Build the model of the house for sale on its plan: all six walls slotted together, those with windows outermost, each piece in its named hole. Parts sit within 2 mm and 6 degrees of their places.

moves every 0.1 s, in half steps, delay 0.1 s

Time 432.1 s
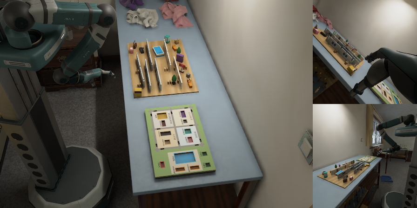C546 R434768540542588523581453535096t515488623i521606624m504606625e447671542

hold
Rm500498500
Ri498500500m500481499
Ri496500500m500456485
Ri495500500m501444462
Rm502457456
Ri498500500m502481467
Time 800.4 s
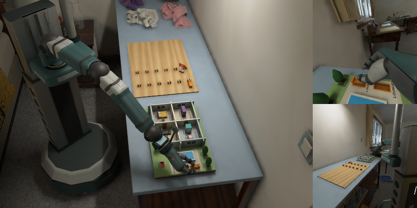C546 R544793427580560505507500400010t514529624i515564626m506543574e440719502

R494508499
R494506499
R494506499500500500500
R494508499
R494508499
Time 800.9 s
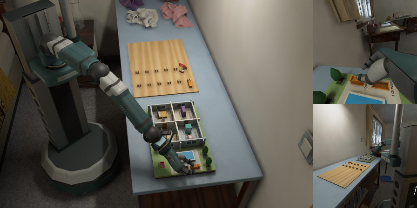C546 R543795427580560505506500400010t517529625i515564626m506543574e439720501

R496504500500500500500
R498504500
hold
hold
hold
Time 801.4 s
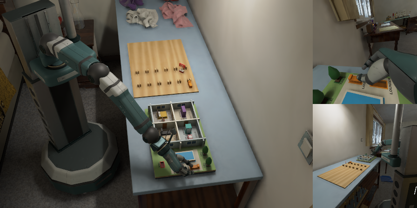C546 R542796427580560505506500400009t516529624i515564626m506543574e439720501

R500474500
R500450500t498500500
R500454498
R500482500
Rt501500500
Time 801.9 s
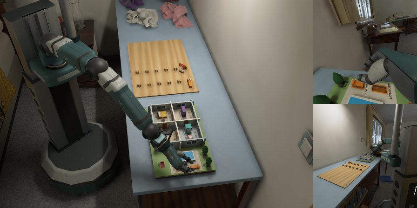C546 R542789427580560504506500400009t515530624i515564626m506543574e439713501

Rt501500500
R498496504t501498500i500502500
R501480528498496502500t500498500
R504464556495490507500
R508464586491482513500
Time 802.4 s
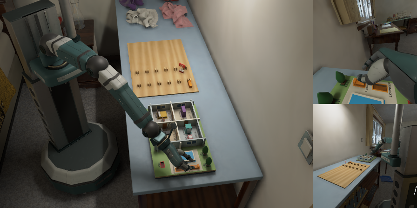C546 R542786430579561506508499400012t515528624i515566626m506543574e439711502

R510476606490478515500
R511486617490474519500
R511490617488472519500
R513494615484470522500
R515496613484468522500
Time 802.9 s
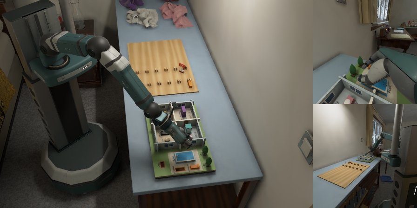C546 R544782458567573514529492405012t515528624i515566626m506543574e441692511

R514496609484468522500
R512496605484468520500
R511498601484468520500
R511498599484468520500
R513498597484468518500
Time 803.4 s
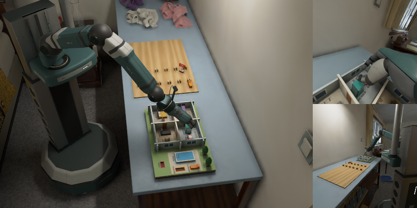C546 R546782484548586519557487419012t515528624i515566626m506543574e443683522

R511498595484468516500
R511498595484468516500
R511498593484466516500
R511496593484466516500
R511498593483466514500
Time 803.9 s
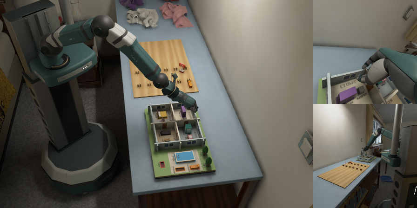C546 R548782507529594516579486441012t515528624i515566626m506543574e445679532

R511498593483466514500
R509500594483466514500
R509498598483466512500
R509498598485466512500
R509500600485464512500
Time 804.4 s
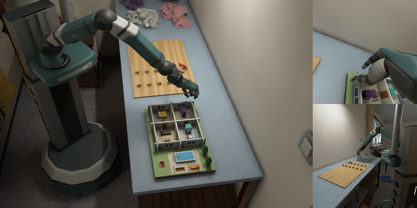C546 R550782531514599508595489469012t515528624i515566626m506543574e447677542

R507502602485464510500
R508504606485464510500
R508508610485464510500
R509516614487464508500
R507526612489466505500
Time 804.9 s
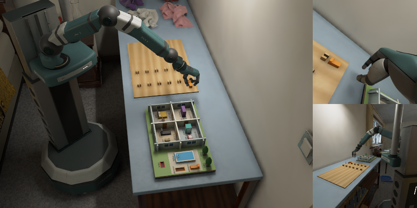C546 R552783556504600497600496502012t515528624i515566626m506543574e449679553

R505544596490472503500
R504558570494480503500
R502544538
R500518516
hold
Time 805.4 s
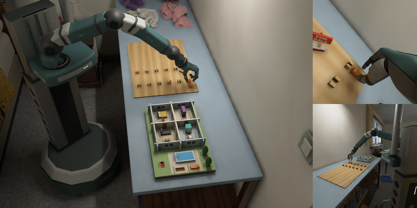C546 R553793574502600491598500520012t515528624i515566626m506543574e453688563

R498498500500500500500
hold
R500502500
R500514500
R502526500
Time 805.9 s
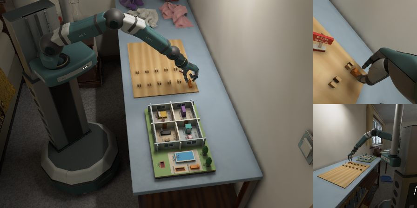C546 R553793574502600491598500520012t515528624i516566626m506543574e453689563

R502530500
R500524498
R500514498
R500504500
hold
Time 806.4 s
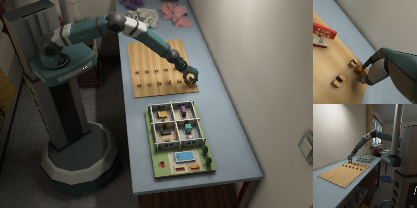C546 R553799574502600491598500520012t515528624i515566626m506543574e454693563

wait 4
R498500498
hold
hold
hold
Rt500506500i500494500
hold
Ri500494500
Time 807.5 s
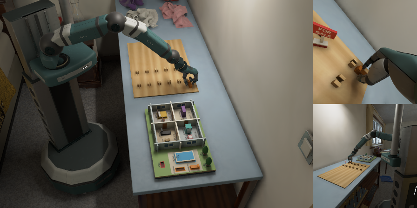C546 R553799574502600491598500520011t515528624i515565626m506543574e454693563

Rt500505500i501494500
Rt500501499i500498499m500500499
hold
R500500498504506502500
R500500498512518503500m500500499
